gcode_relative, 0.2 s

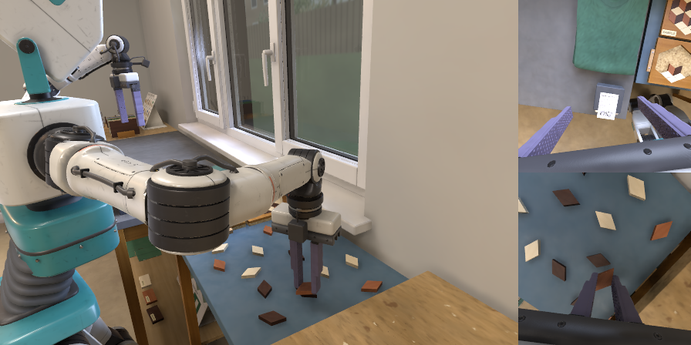R 360 -477 53, 0 0 -100, 24 -97 0, 28. L 399 347 316, 0 0 -100, 0 -100 0, 128. Base. Camera -97 -848 505, 64 69 -33, 72 -69 -6

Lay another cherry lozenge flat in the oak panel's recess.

T1 G91 G1 X4.4 Y43.6 Z1.4 A0.1 B-0.1 C2.6 S0.0
